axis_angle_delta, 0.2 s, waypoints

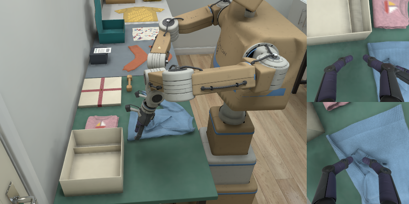R 412 22 848, 19 15 -97, -34 -92 -21, 22, tips 0 -20 146, 0 19 146. L 459 155 897, 34 -5 -94, -2 -100 5, 25, tips 0 21 146, 0 -20 147. Base. Camera 392 987 1694, -1 -80 -60, -100 2 -1

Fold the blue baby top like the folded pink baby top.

right position: 0.1 -0.6 1.4; rotation: -0.53 0.84 0.01 0.2; gripper: 2.3; thumb: 0.0 0.0 0.0; index: 0.0 0.1 0.0
left position: 0.0 0.0 0.0; gripper: 2.5; thumb: 0.0 0.0 0.0; index: 0.0 0.0 0.0
base: 0.0 0.0 0.0
